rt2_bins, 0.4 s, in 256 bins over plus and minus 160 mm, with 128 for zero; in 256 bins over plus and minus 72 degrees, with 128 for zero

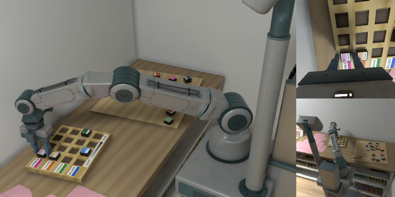R 664 349 40, 0 0 -100, -98 -22 0, 42. Base. Camera -219 945 877, 46 -70 -54, -85 -52 -5

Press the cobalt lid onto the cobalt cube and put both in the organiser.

0 128 128 135 128 128 128 146 128 128 128
